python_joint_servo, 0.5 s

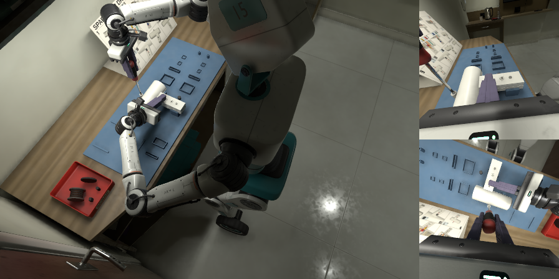R joints 104 9 -89 58 -80 100 -135, 556 -57 224, 0 0 -100, -8 100 0, 30. L joints 57 33 -71 91 -65 48 -63, 453 -67 84, -7 -89 -45, -100 8 0, 0. Torso joints 330. Base. Camera 3 500 1091, 16 -41 -90, -93 -37 0
right.servo_j([1.807, 0.161, -1.546, 1.016, -1.404, 1.739, -2.353])
right.gripper.move(0.030)
left.servo_j([0.991, 0.572, -1.244, 1.587, -1.129, 0.831, -1.102])
left.gripper.move(0.000)
torso.move(0.330)
base.move(0.000, 0.000, 0.000)

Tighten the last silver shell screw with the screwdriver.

right.servo_j([1.809, 0.157, -1.579, 1.018, -1.389, 1.716, -1.528])
right.gripper.move(0.000)
left.servo_j([0.993, 0.570, -1.248, 1.583, -1.132, 0.833, -1.099])
